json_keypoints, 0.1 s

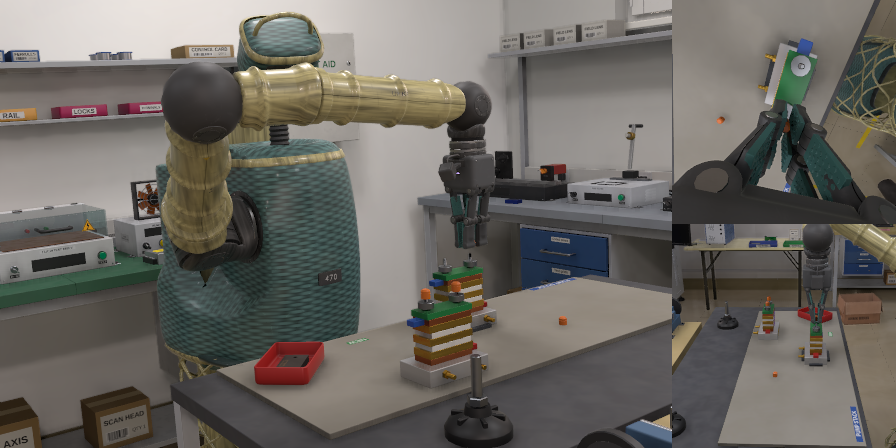R 548 57 167, -1 0 -100, -100 8 1, 7. Camera 1483 -972 410, -78 61 -15, 62 78 -6
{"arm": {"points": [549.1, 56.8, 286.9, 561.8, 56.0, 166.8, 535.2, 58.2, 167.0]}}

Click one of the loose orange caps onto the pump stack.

{"arm": {"points": [546.9, 53.1, 276.8, 556.4, 52.7, 156.7, 536.0, 54.3, 156.8]}}
